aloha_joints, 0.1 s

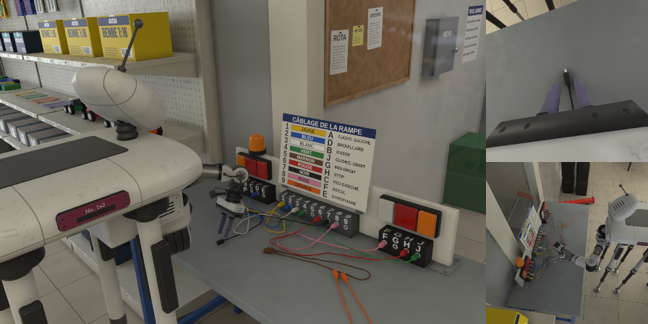R joints -78 102 96 116 -112 -101 148, 560 162 42, -43 3 -90, 7 100 0, 27. Torso joints 636. Base. Camera -255 -865 800, 63 69 -35, 72 -69 -6
[-1.355, 1.778, 1.682, 2.017, -1.950, -1.761, 2.578, 0.24, 0.636, 0.000, 0.000, 0.000]

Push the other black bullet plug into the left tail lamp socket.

[-1.362, 1.764, 1.722, 2.036, -1.919, -1.727, 2.575, 0.24, 0.636, 0.000, 0.000, 0.000]
